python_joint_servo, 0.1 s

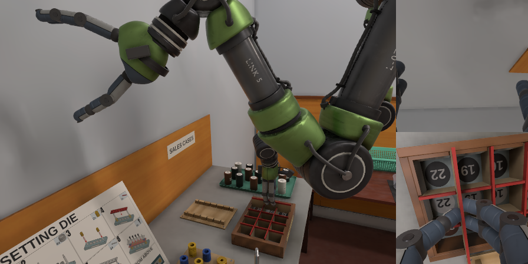R joints -21 -7 87 -28 -97 -66, 367 -140 71, -6 14 -99, 6 99 14, 0, tips 0 -7 145, 12 7 147, -12 8 146. L joints 27 14 137 0 -108 0, 559 469 601, 88 46 -13, -11 -6 -99, 126, tips 0 75 145, 12 -74 147, -12 -74 147. Torso joints 813. Base. Camera 201 748 604, 44 -86 -28, -90 -44 -6
right.servo_j([-0.371, -0.119, 1.517, -0.481, -1.684, -1.155])
right.gripper.move(0.000)
right.move_thumb(0.000, -0.007, 0.145)
right.move_index(0.012, 0.007, 0.147)
right.move_middle(-0.012, 0.008, 0.146)
left.servo_j([0.475, 0.238, 2.397, -0.006, -1.890, 0.005])
left.gripper.move(0.126)
left.move_thumb(0.000, 0.075, 0.145)
left.move_index(0.012, -0.074, 0.147)
left.move_middle(-0.012, -0.074, 0.147)
torso.move(0.813)
base.move(0.000, 0.000, 0.000)

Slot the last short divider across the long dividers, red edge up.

right.servo_j([-0.369, -0.112, 1.486, -0.479, -1.664, -1.148])
right.move_thumb(0.000, 0.006, 0.139)
right.move_index(0.012, -0.009, 0.139)
right.move_middle(-0.012, -0.003, 0.142)
